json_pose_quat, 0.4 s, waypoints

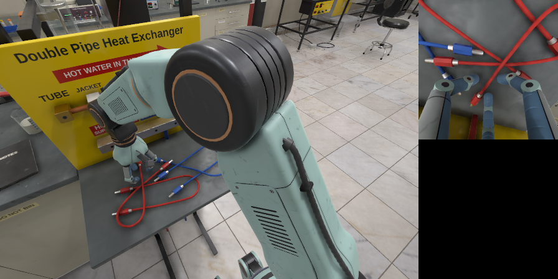R 462 185 944, 0 1 -100, 15 99 1, 39, tips 0 -28 147, 23 14 146, -23 13 146. Base. Head -31 46. Camera 44 169 1462, 59 -36 -72, -52 -86 0
{"arm": {"position": [0.462, 0.185, 0.944], "rotation": [0.000, -0.075, -0.997, -0.006], "gripper": 0.039, "thumb": [0.000, -0.028, 0.147], "index": [0.023, 0.014, 0.146], "middle": [-0.023, 0.013, 0.146]}, "base": [0.000, 0.000, 0.000], "head": [-0.545, 0.810]}

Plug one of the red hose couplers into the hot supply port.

{"arm": {"position": [0.461, 0.184, 0.934], "gripper": 0.037, "thumb": [0.000, -0.025, 0.147], "index": [0.021, 0.013, 0.146], "middle": [-0.021, 0.012, 0.146]}}
